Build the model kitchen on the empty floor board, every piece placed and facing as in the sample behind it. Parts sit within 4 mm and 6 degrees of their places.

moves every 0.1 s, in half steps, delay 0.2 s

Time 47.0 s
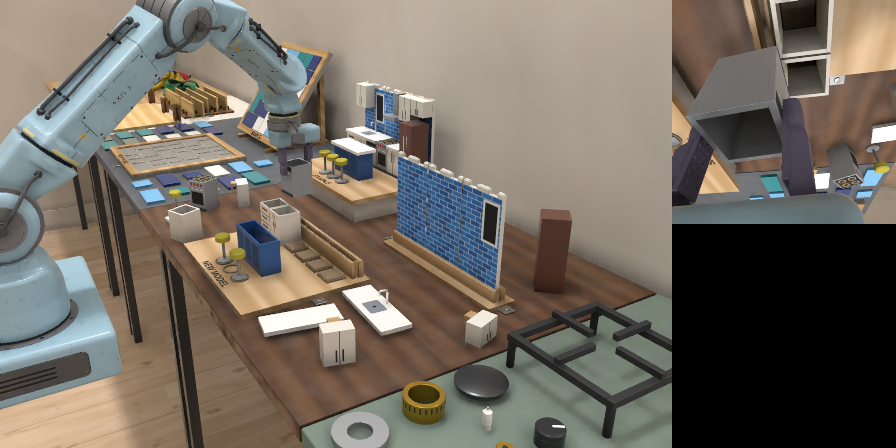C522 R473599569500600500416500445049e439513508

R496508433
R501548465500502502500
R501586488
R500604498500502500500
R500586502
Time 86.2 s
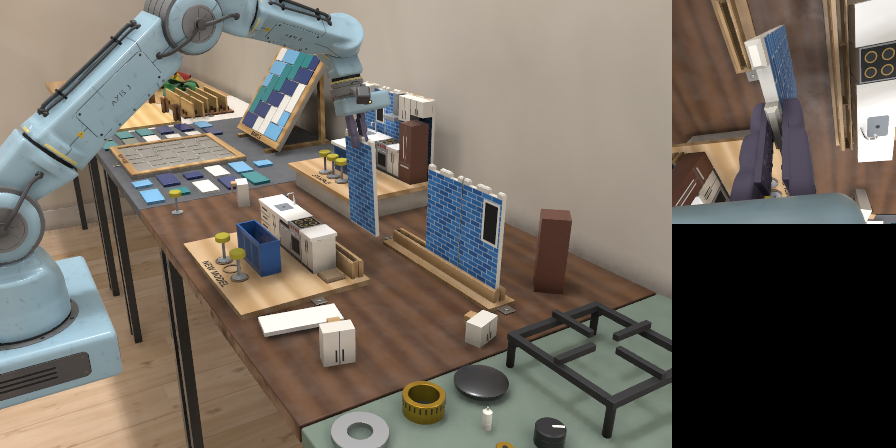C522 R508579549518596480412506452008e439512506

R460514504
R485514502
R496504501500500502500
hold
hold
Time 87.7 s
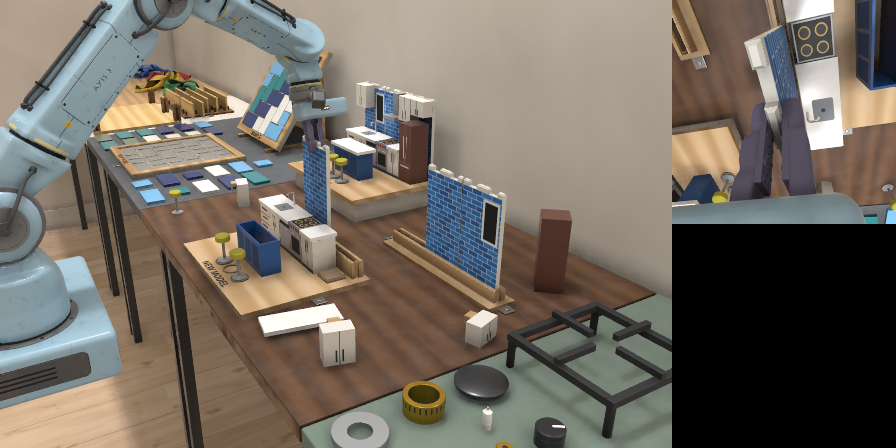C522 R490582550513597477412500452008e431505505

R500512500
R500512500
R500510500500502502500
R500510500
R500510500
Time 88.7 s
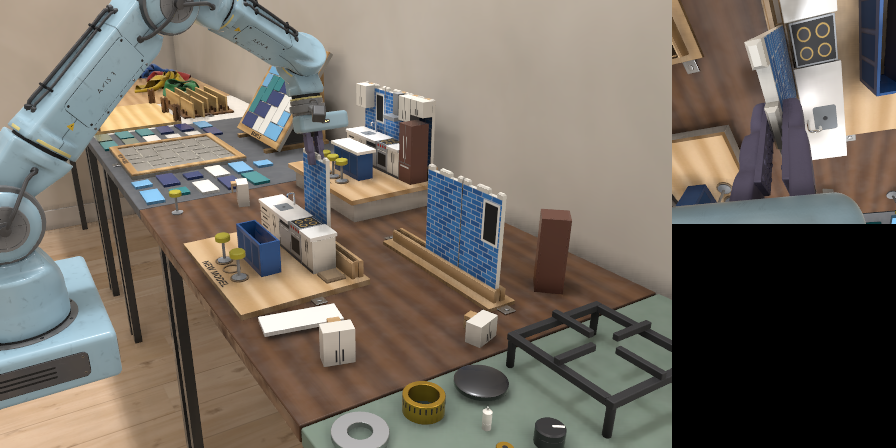C522 R490588550512597477412500452008e433507506

R500510500
hold
hold
R500500498
hold
hold
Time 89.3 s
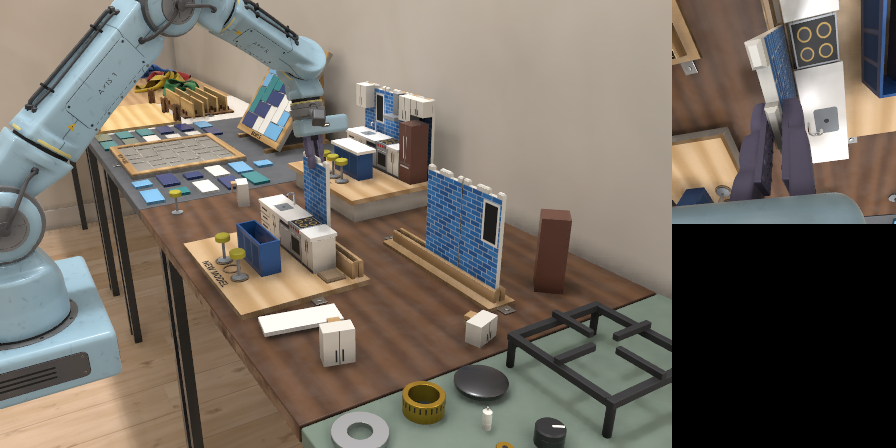C522 R490590550512597477412500452008e434508507

R500500500
hold
hold
R500500500500500500509
hold
hold
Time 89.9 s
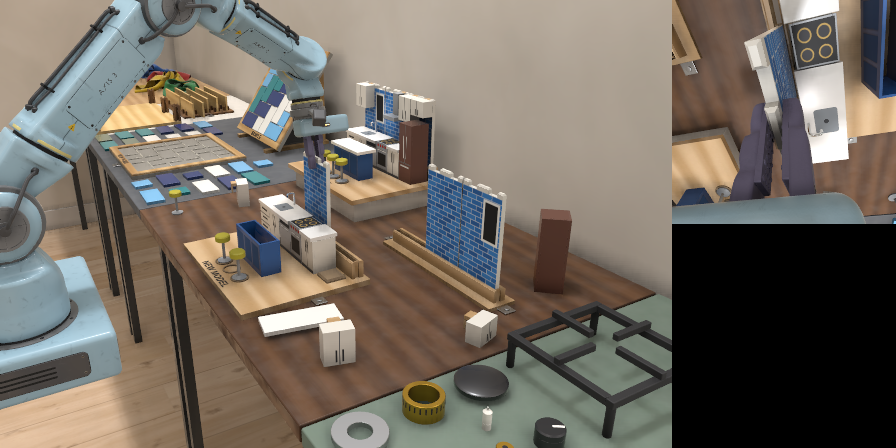C522 R490590550512597477412500452008e434508507

hold
R498500500
R497498497
R495488497
R496472499
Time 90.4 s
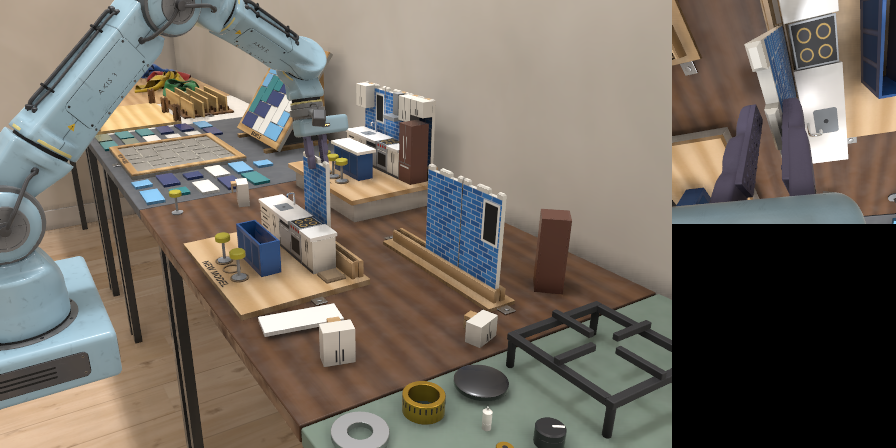C522 R489590550512597477412499452017e433507506

R500458500
R504450499
R519458488499500498500
R542480473497500495500
R570496458496500493509
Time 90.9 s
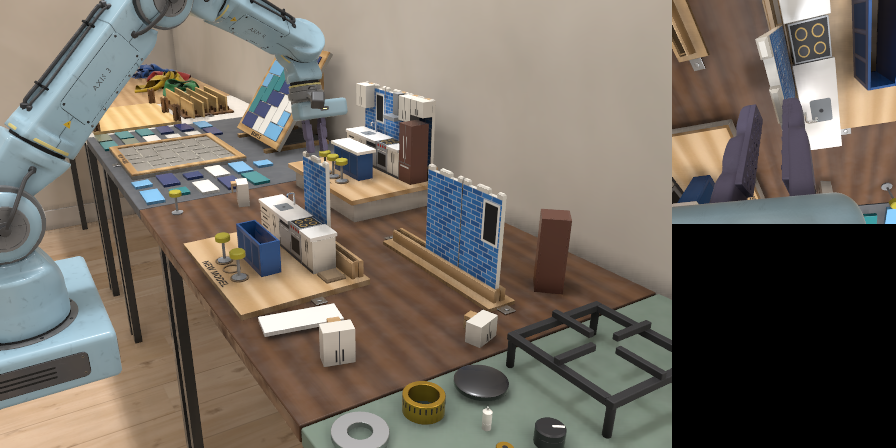C522 R490580549512597477412500452017e431505505

R598502440495500488500
R612504431493500486500
R615502430493500486500
R615502430493500486500
R613502429493500486500
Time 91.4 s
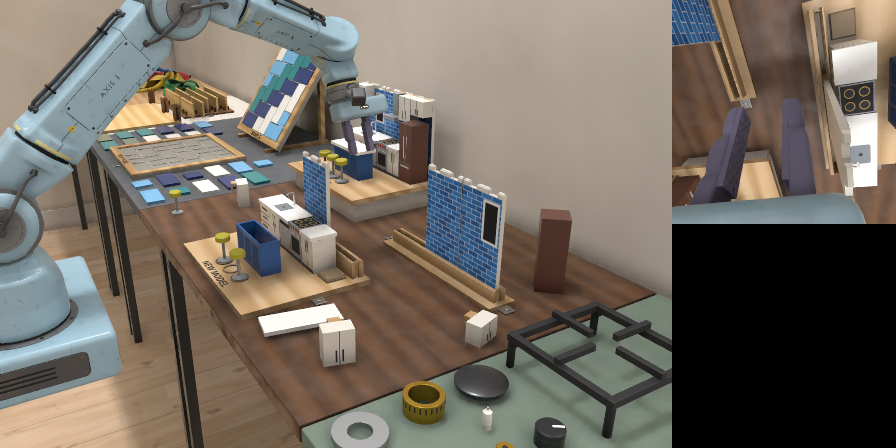C522 R513579535521594472412506452026e438509502

R613502429493502486500
R614502432493502486500
R609502435493500486500
R597502442495500488500
R576506453496502491500
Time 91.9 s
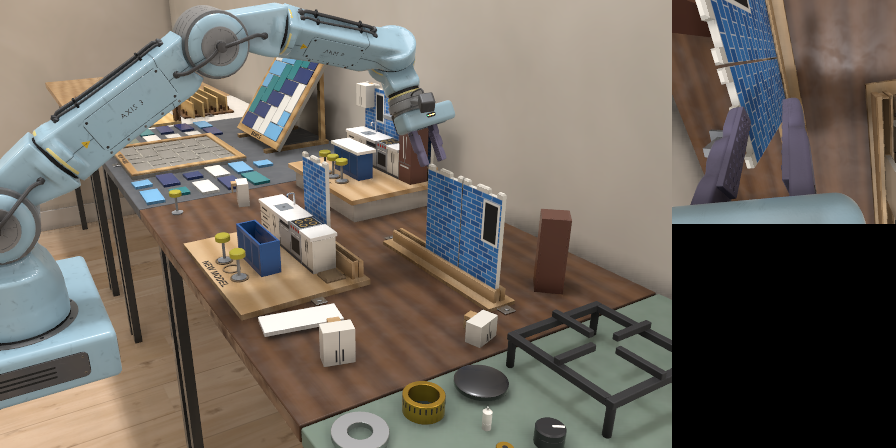C522 R544579516532588466413513453026e453523498

R549514469498500493500
R523514483
hold
R502502500
hold
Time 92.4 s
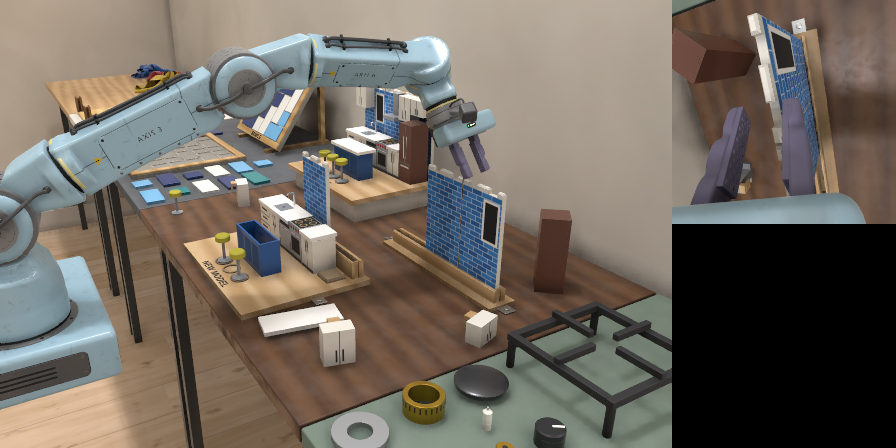C522 R558582506537586464414517453026e463538496

hold
R485500511502500500500
R466498522503500503500
R438496542509498504500
R419498558513498505500
R419496576515498508500
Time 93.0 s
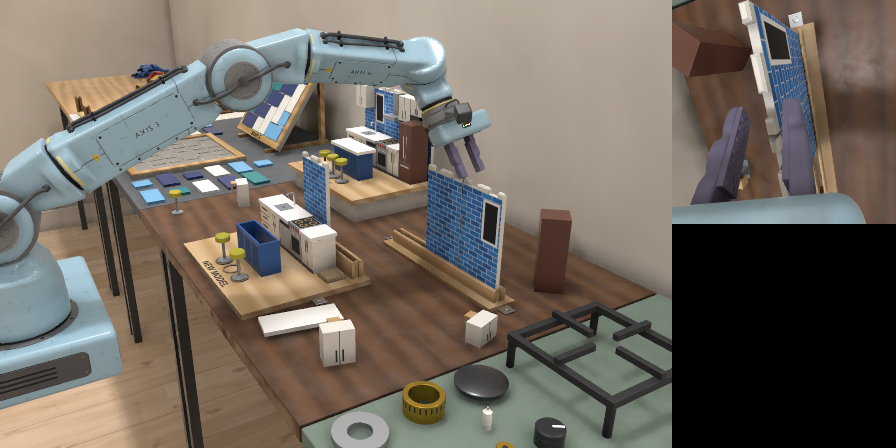C522 R555581509536586465413517453026e461534496

R433498594516498510500
R462500608518496511500
R486498612518496511500
R500500589513498507500
R502502558507498504500
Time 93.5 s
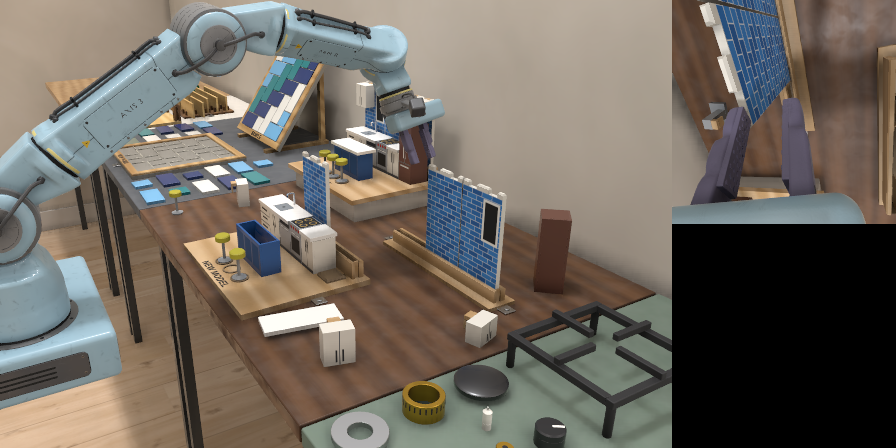C522 R537581531531593478414518453026e452523501

R501498527
R502500509502500500500
hold
hold
hold
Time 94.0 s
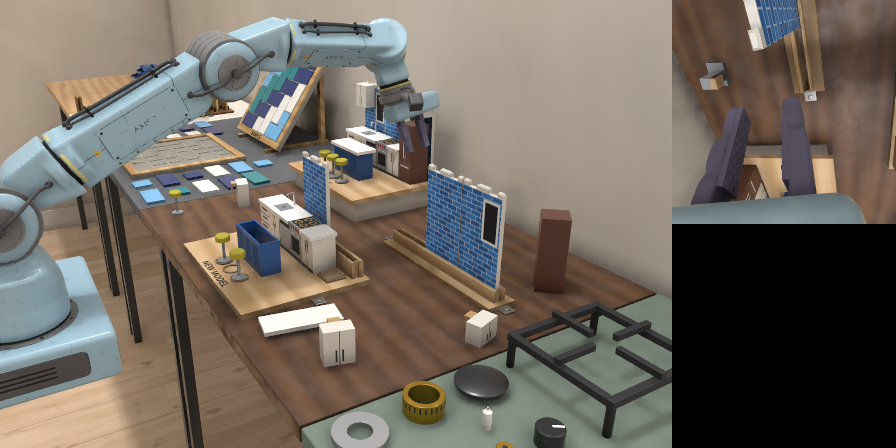C522 R537581545528595485414518453026e454534509

B500492500
B500477500
B500462500
B500455500
B500457500
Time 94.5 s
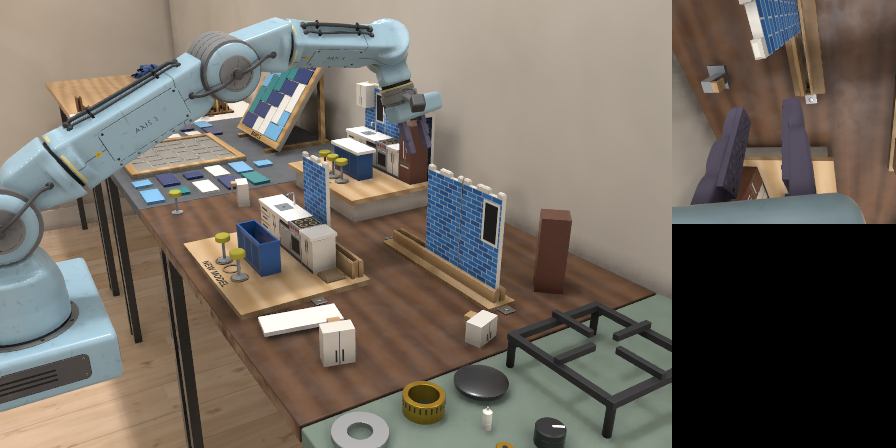C522 R540581540528595485414518453026e459534501

R498500501 B500467500
B500483500
hold
hold
hold
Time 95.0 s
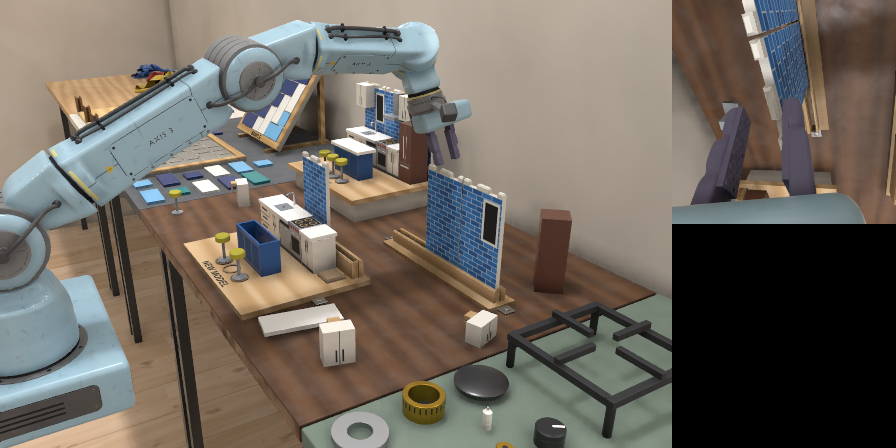C522 R548581524527595486414518453026e466533488

hold
hold
hold
R501522504
R504542509
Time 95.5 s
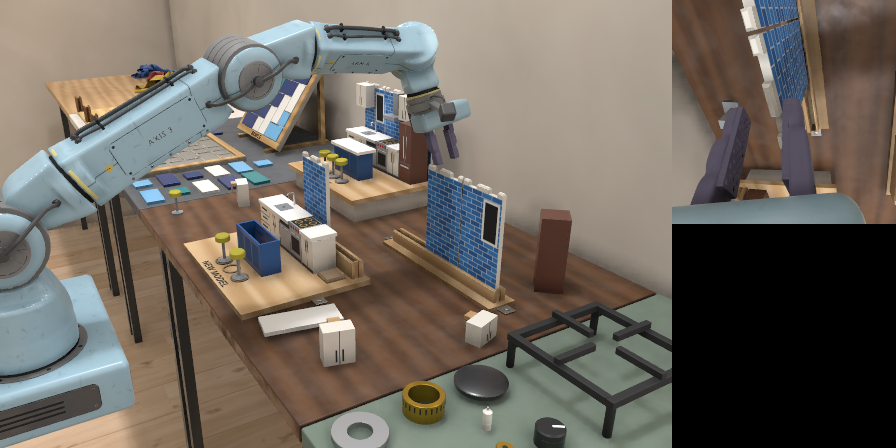C522 R548581525528595485414518453026e465533488

R508552508
R510544501
R511526499
R508508502
hold
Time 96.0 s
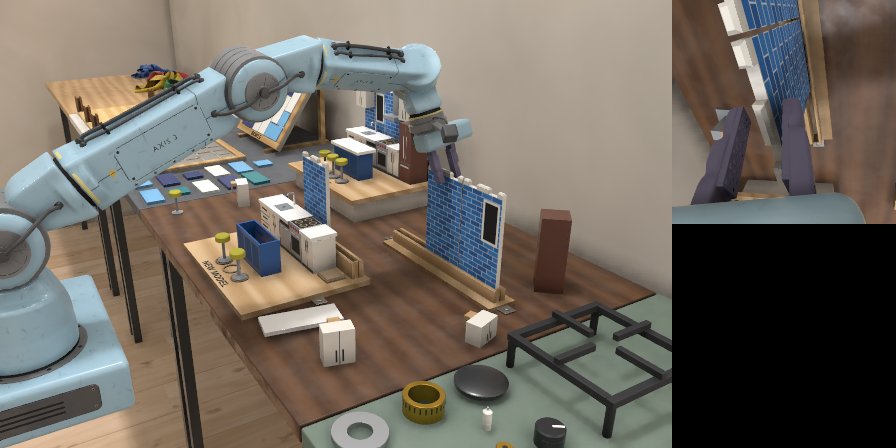C522 R550591526527595485414518453026e467537489

hold
R502500499
R502500500500500498480
hold
hold
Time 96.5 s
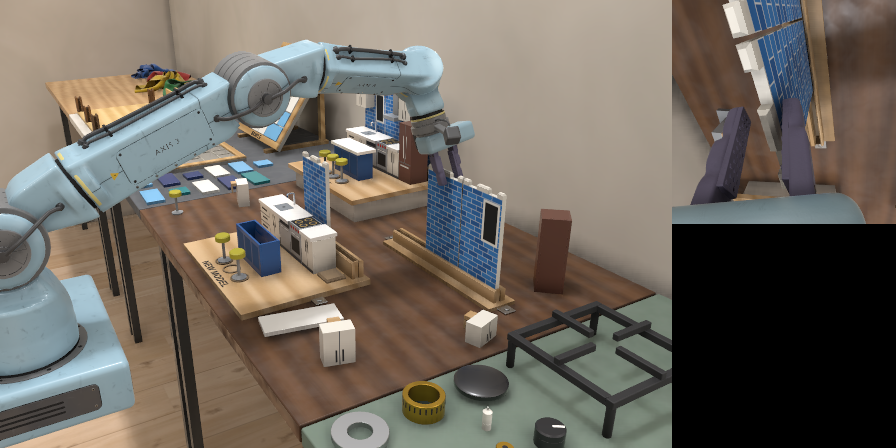C522 R551591526528595485414518453026e468540490

hold
hold
R502502500500502500500
hold
hold
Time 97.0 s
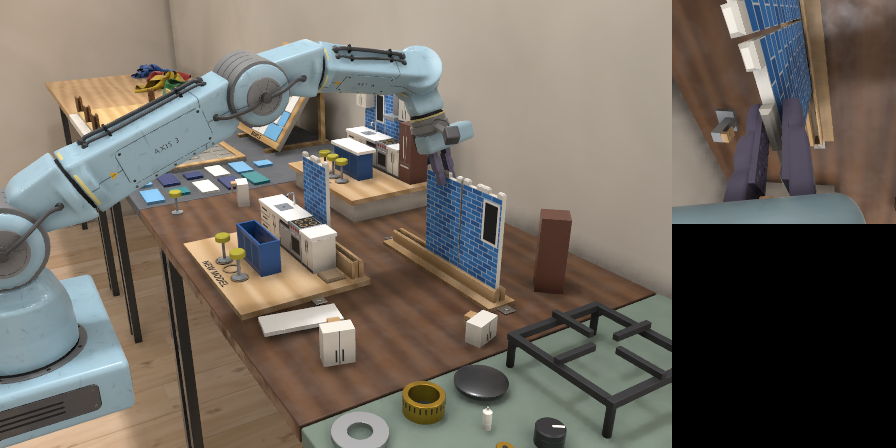C522 R550591526527595485414517453010e468539490

R506492501
R504482501500500498500
R495476497498500501500
R484474492497500505500
R482472491
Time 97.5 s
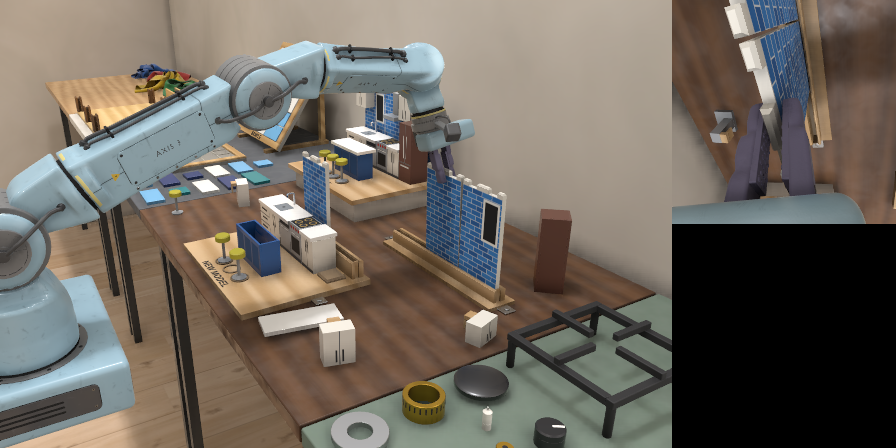C522 R550589526525595484413515453010e468541490

R482466491
R487460493
R492458498
R491466504
R483472510
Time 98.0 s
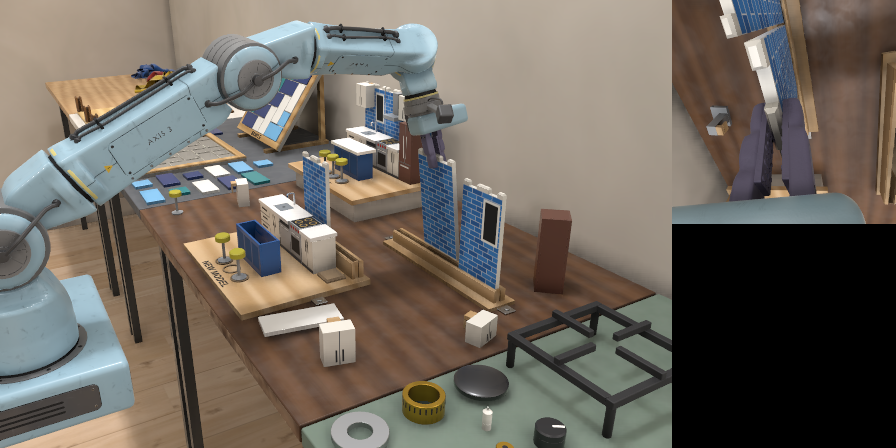C522 R545581523523596482413512453008e465533489

R463480526
R444488544500500502500
R431492555497500503500
R428492556497500503500
R431492555499500504500
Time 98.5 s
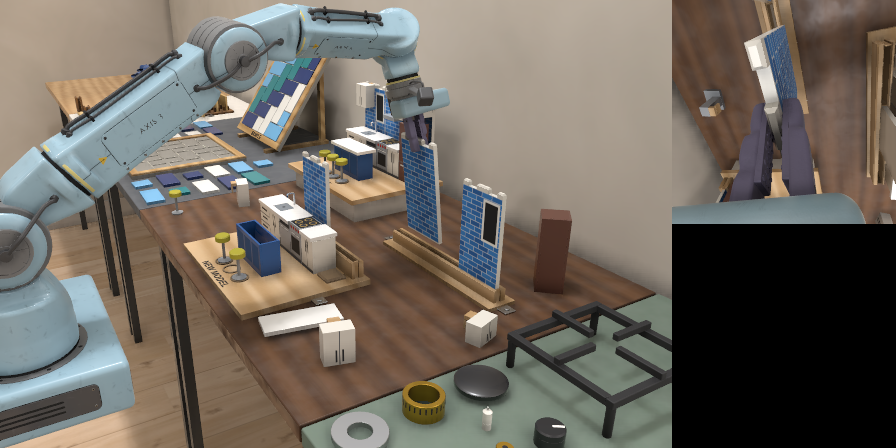C522 R536575530522596482413512453008e460527490

R431490555499500504500
R431492555497500503500
R430492557497500503500
R428490556499500504500
R429492554499500504500
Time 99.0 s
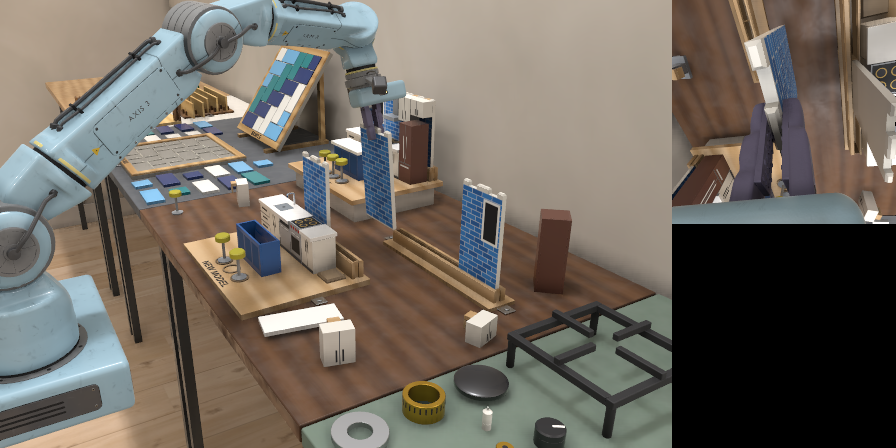C522 R517574545519596480412508452008e450521498

R429494554499500506500
R428492556
R431492555497500503500
R431492555497500503500
R430494557499500504500
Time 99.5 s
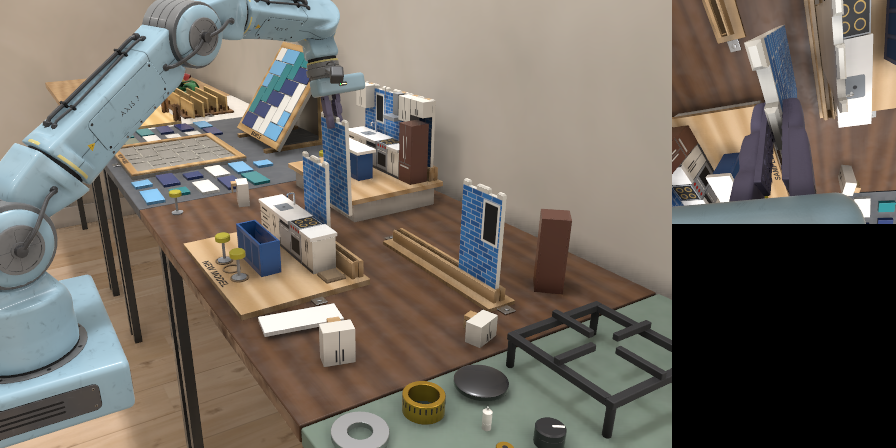C522 R498571561516596479412504452008e441520506

R433492551499500504500
R449494537
R466500522
R475504508500500502500
R478510499
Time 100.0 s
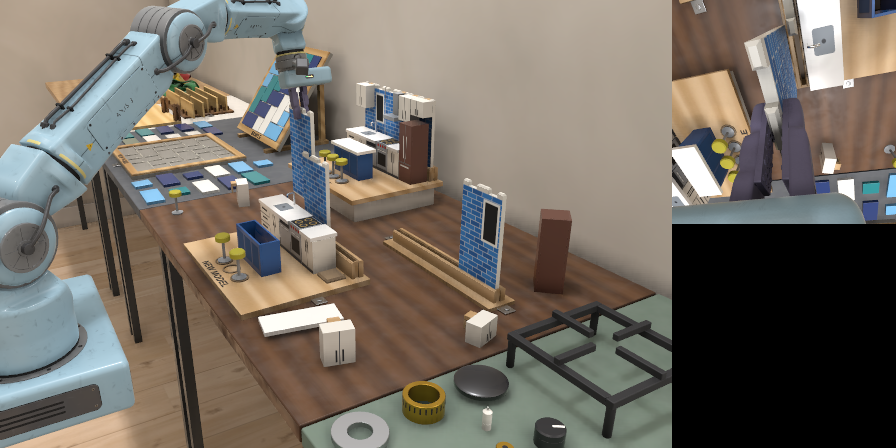C522 R481570573513597478412501452008e433523514

R485522494
R491530496
R497536497
R498538500
R500524500
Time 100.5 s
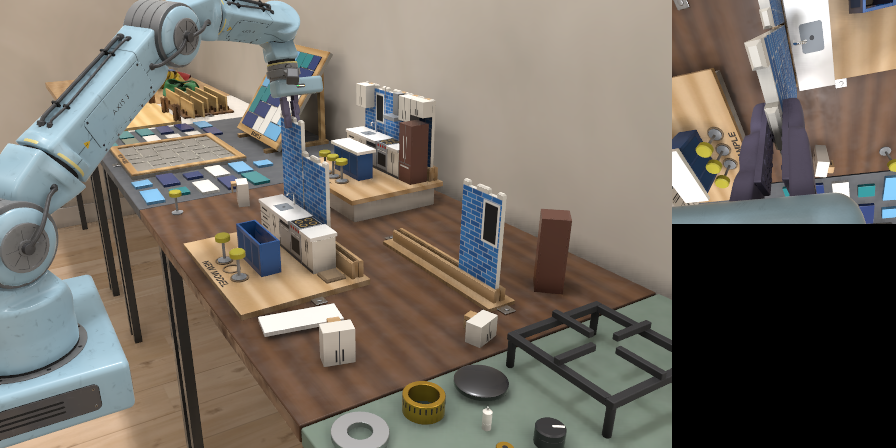C522 R477575573513597478412500452008e431521514

R500508500
hold
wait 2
R502500500
R503504503
R503508503
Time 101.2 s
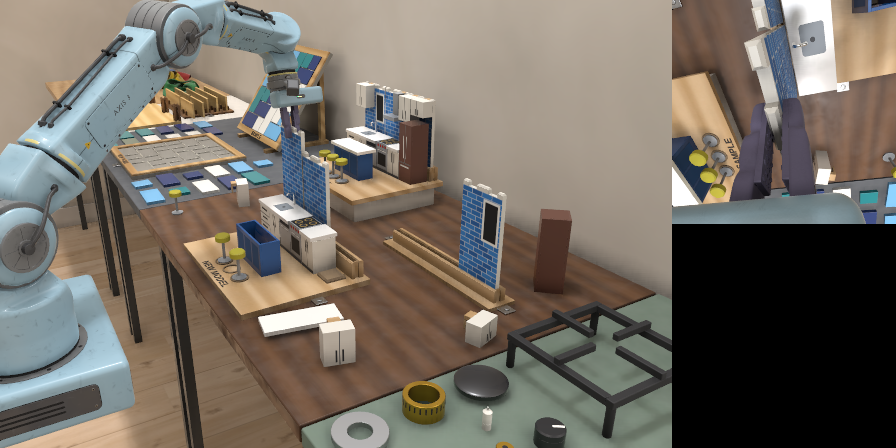C522 R477580573513597478412500452008e431521514

R500510500
R498510500
R500510500
R500512500
R500510500
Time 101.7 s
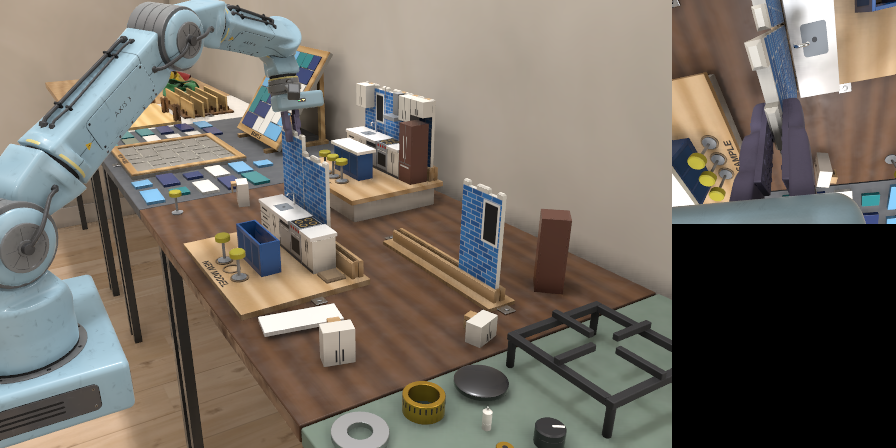C522 R477582573513597478412500452008e432522514

R500510500
R500512500
R500512500500500502500
R500510500
R500510498
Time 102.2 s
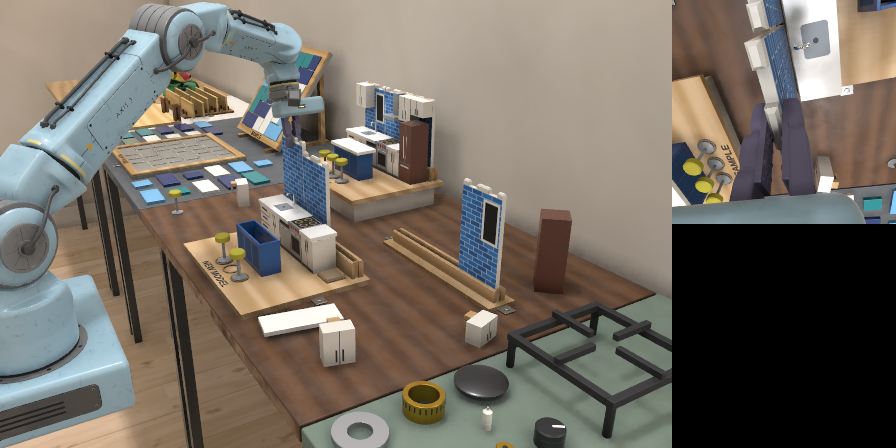C522 R477585573512597478412500452008e432523514

R500510498
R500510500
R500512500
R500510500
R500510500
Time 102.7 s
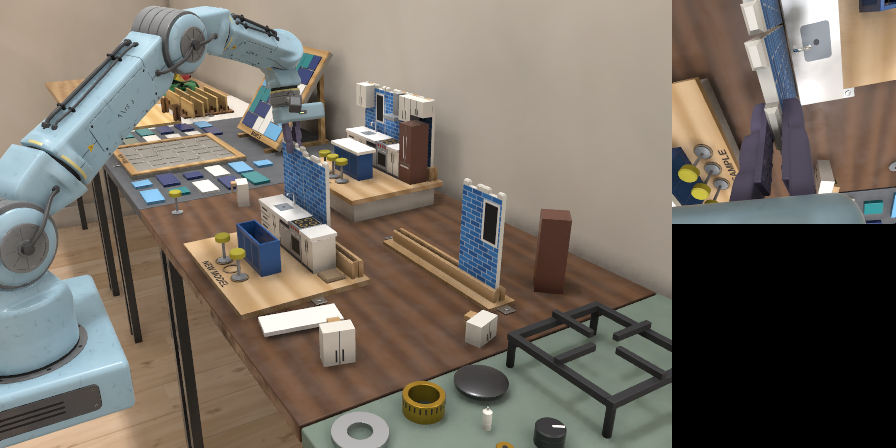C522 R478588573512597477412499452008e433524515

R500506500
hold
hold
R500500500
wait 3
R500500500500500500509
hold
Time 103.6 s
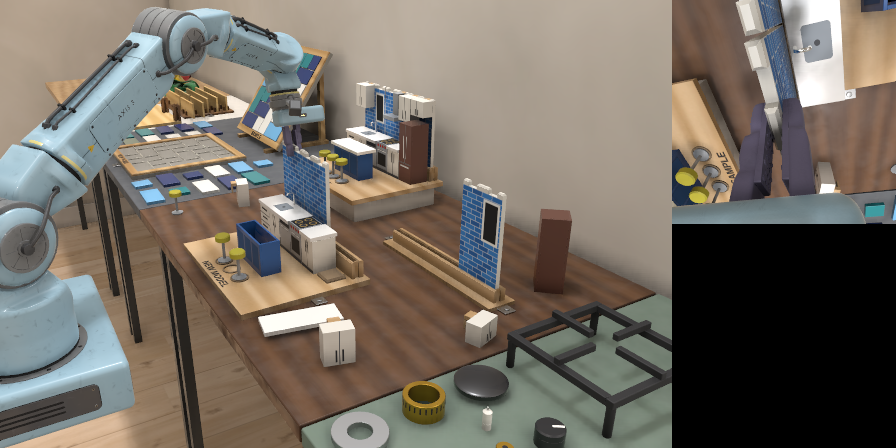C522 R477590573512597477412500452008e433524515

hold
hold
hold
R498500500
R495498497
R497482497
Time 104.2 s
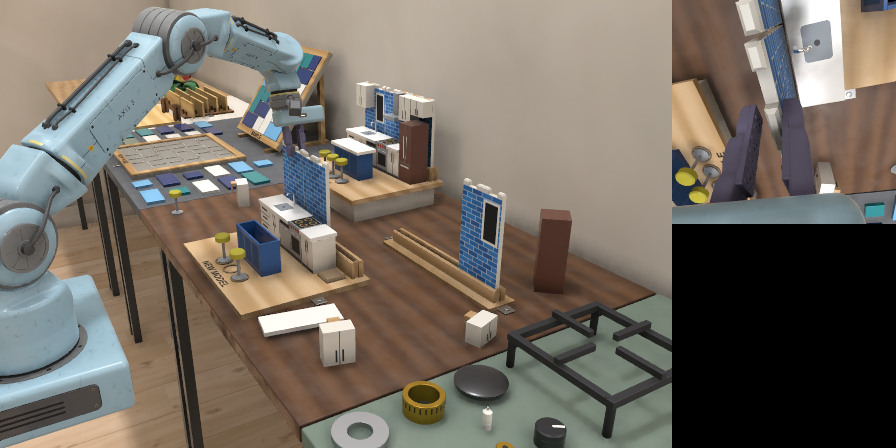C522 R477590573512597477412500452017e433524515

R498460500
R500438500
R504428501498498500500
R521452499495490497500
R547488495491478494527
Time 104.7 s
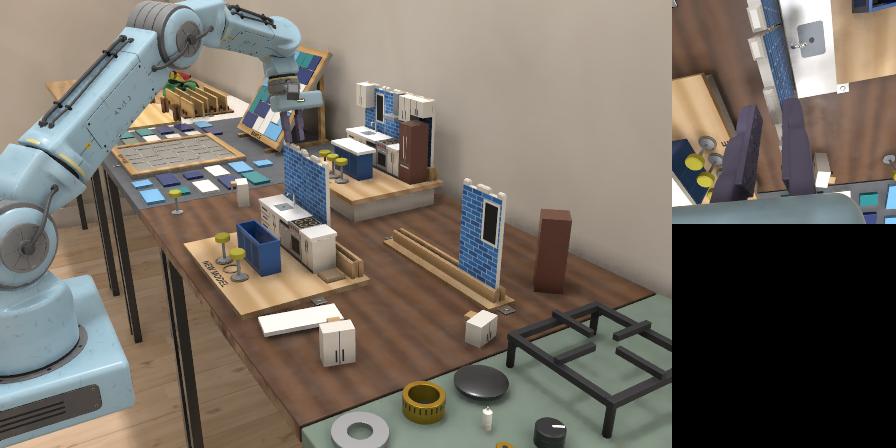C522 R477578573512597477412500452017e431521514

R582514492484462490500
R613526487480450482500
R631534490479442476500
R637534487480438474500
R639532490483436471500
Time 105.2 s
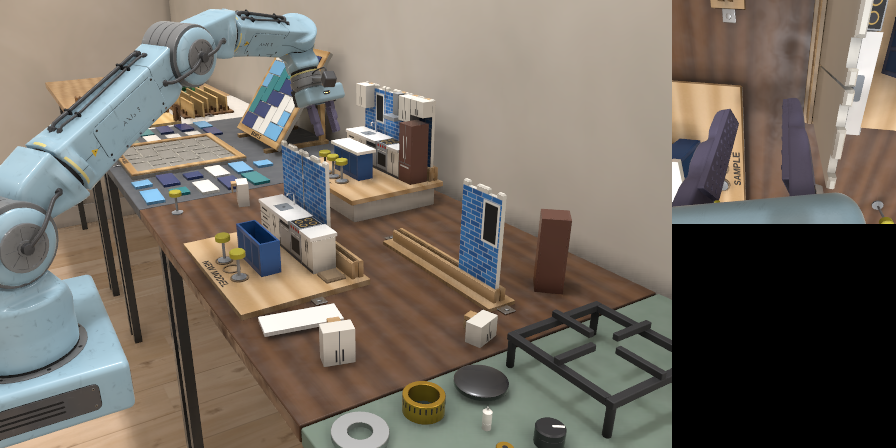C522 R497579571530591472431500427042e436529517

R636532493487438468500
R638530493492436467500
R635532495494436467500
R633532496498438467500e562518452
R628530499504438468500
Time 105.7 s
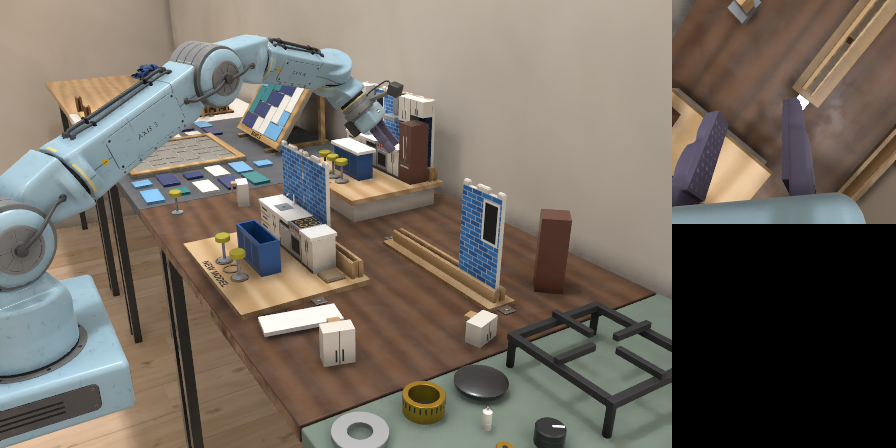C522 R537588568569572491488499401044e450538512

R626528501508438469500
R621528502510440469500
R594530503510452476500
R570532501511462482500
R550530504509472488500
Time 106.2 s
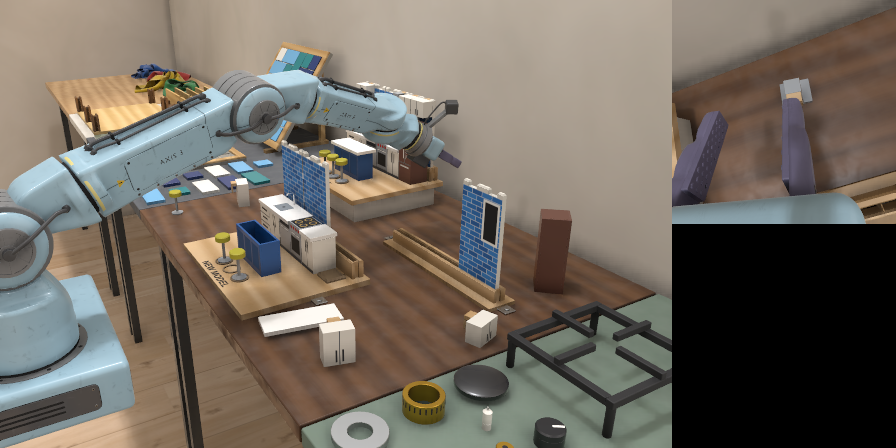C522 R567595568580552530536499407044e464549501

R535536501506482491500
R519540497505490495500
R506524500
hold
R500500502
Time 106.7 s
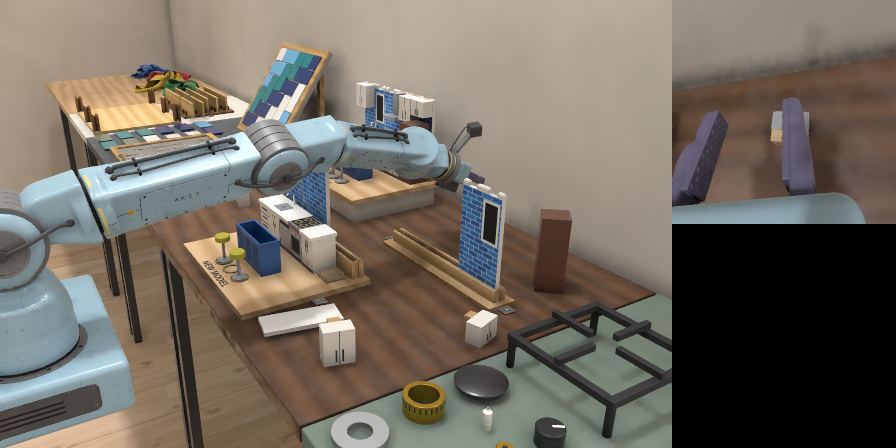C522 R577604567577544547552500415044e474568494

hold
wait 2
R500504500
R500518500e500518502
R500534500e500536502
R500548502e500548500
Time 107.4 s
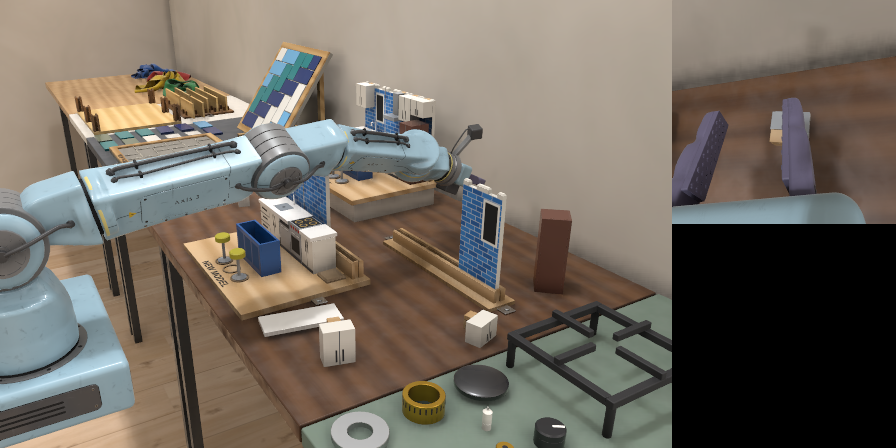C522 R577605568577543547552500415044e474570494

R500550500e500548500
R500554498e500548500
R500548500e500546500
R500536502e500540500
R500520500e500526500
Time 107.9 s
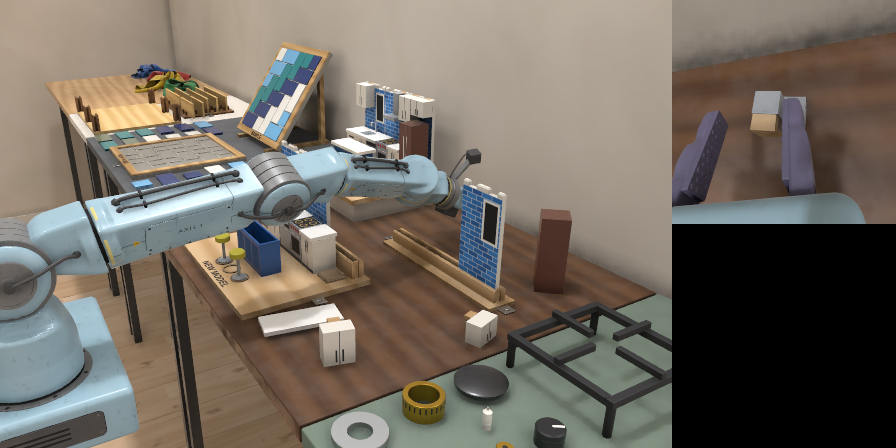C522 R577619567577544547552500415044e474582495

Re500510500
hold
hold
hold
hold
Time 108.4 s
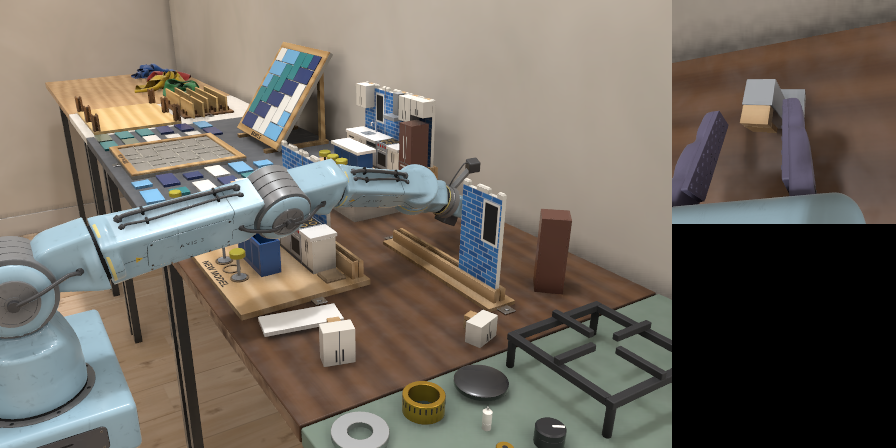C522 R577622568577543547552500415044e474587495

R496500507
R495502513498500500471
R495502511
hold
hold
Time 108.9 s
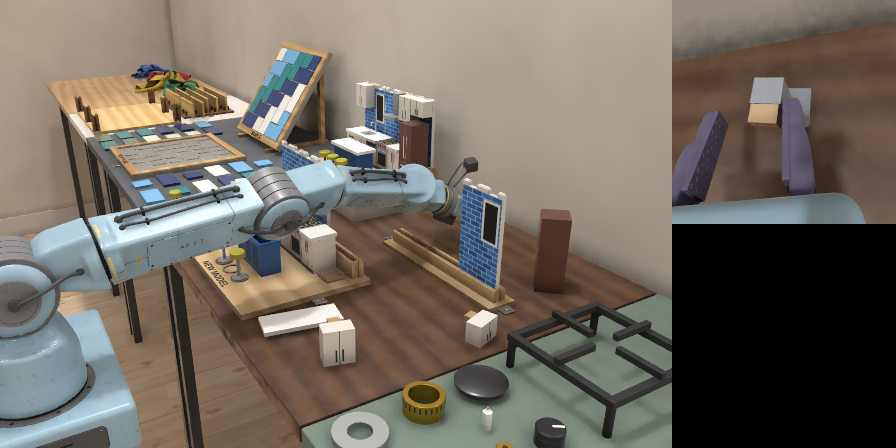C522 R576623569577544547552500415042e473588496

hold
R500502500500500500492
hold
hold
hold
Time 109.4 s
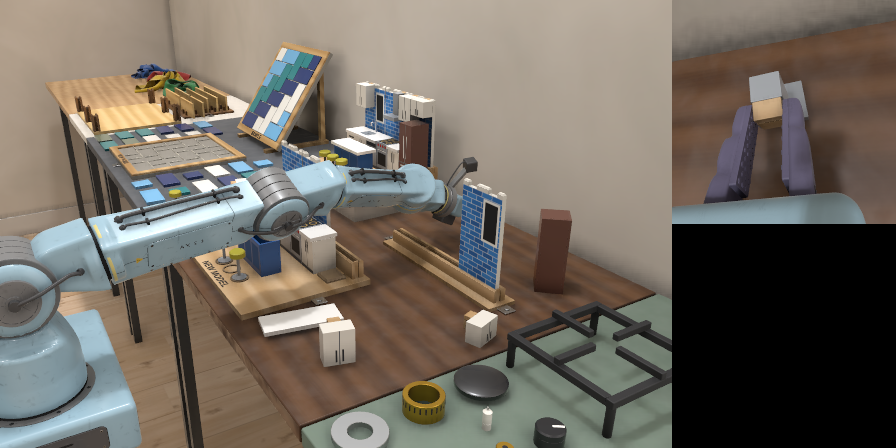C522 R576623569577544547552499415019e473589496

R500500500
R500492500e502494499
R500476500e502480499
R500458498e502464499
R500456500e500462500
R500464500e500466500
R500472500e502470500
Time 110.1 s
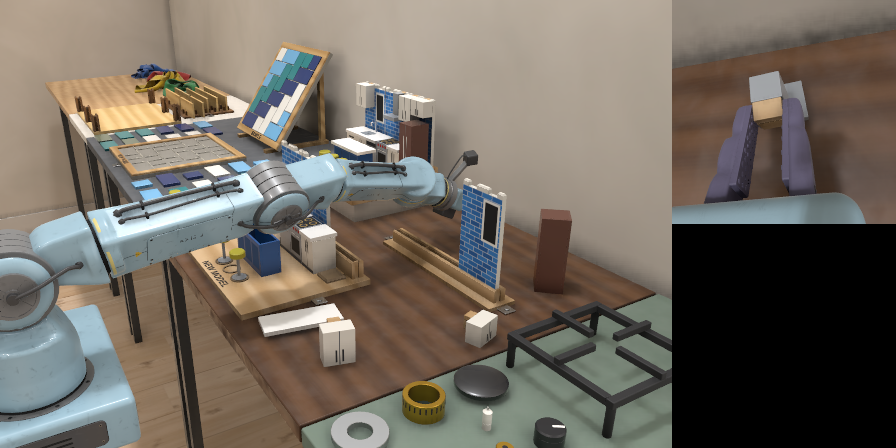C522 R576616569577544547552499415019e473582496

R500468500e502468500
R500466500e500466500
R500466500e502468500
R500476500e501472502
Re501484502
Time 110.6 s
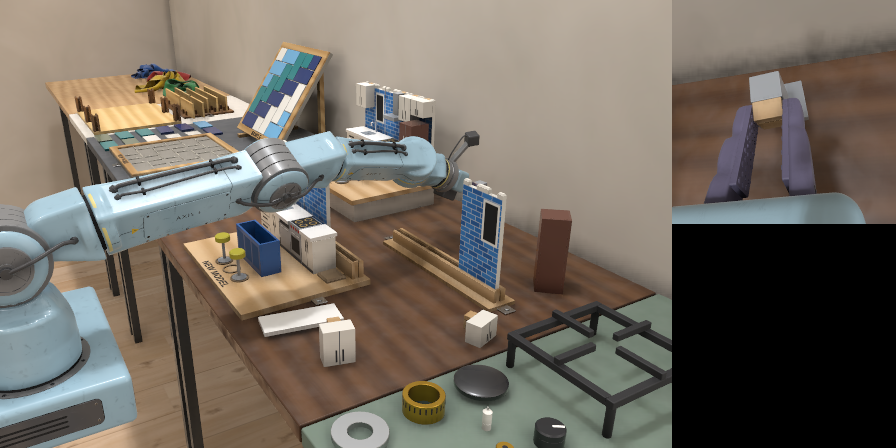C522 R576608569577544547552499415019e473575496

hold
hold
hold
R500496500
R500496502
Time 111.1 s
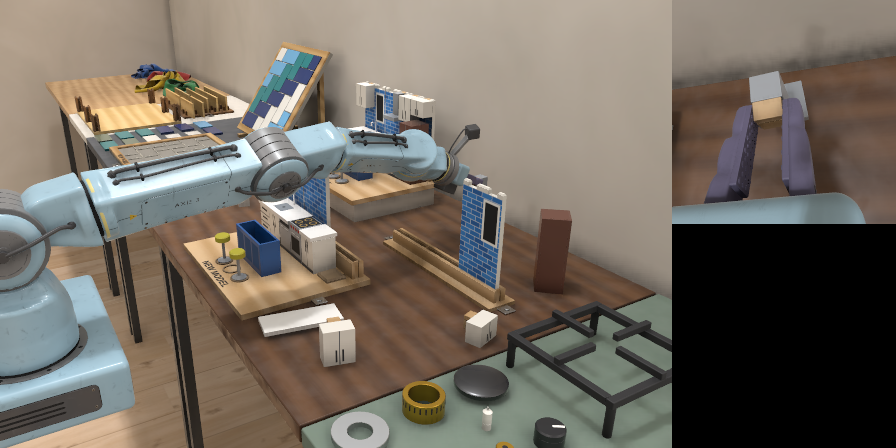C522 R576605569577544547552499415019e473571496

R494490500500502502500
R486482499499504506500
R473470493496506509500
R461462484493510511500
R452456469493518513500
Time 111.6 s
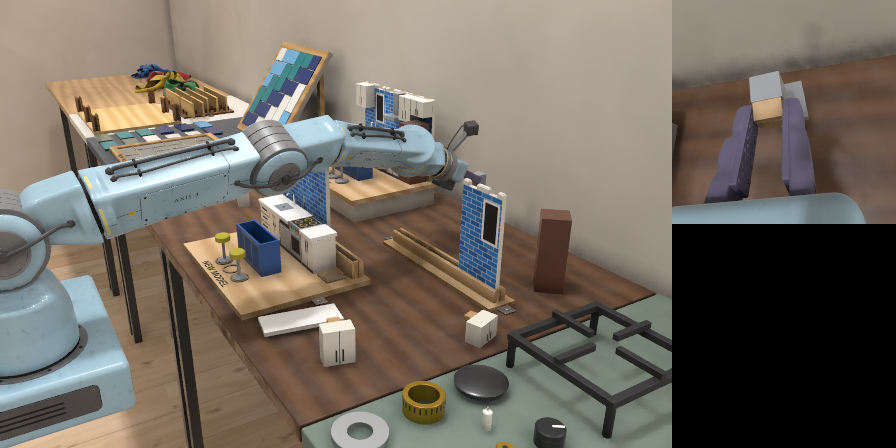C522 R575603569577545545551500414019e473567496

R446458453493524513500
R442464436495530511500
R438470418495536511500
R439480406496540509500
R442490401499540506500
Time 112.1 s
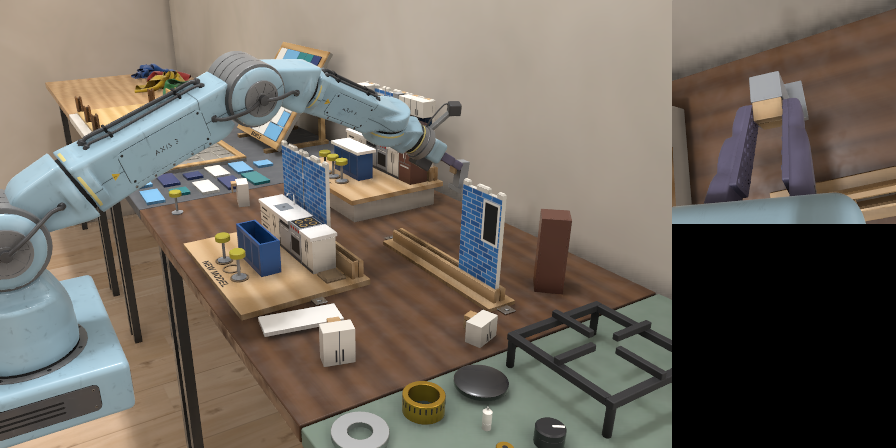C522 R562593560578555529535500406019e463537495

R445500398499542504500
R448504396500542502500
R450512397498542500500
R450518395498542500500
R452524395498540500500
